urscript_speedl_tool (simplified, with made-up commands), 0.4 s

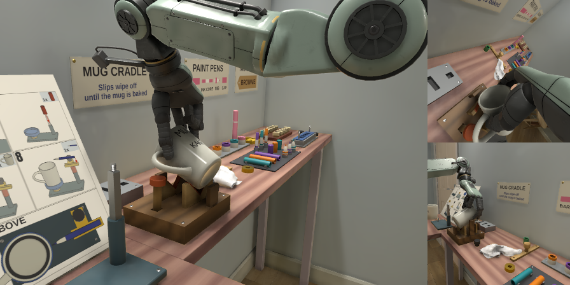R -66 163 627, 13 98 -17, 30 13 94, 78, tips 20 8 149, 31 106 150, 8 103 150, -14 51 67. Base. Camera 299, 1 23 97, 100 -3 0

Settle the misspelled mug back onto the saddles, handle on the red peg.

speedl(in_tool([0.021, 0.008, 0.032, 0.09, 0.00, 0.06]), a=5)
rq_move(117)
set_thumb([0.000, 0.000, 0.000])
set_index([0.000, 0.000, 0.000])
set_middle([0.000, 0.000, 0.000])
set_ring([0.000, 0.000, 0.000])
set_base([0.000, 0.000, 0.000])
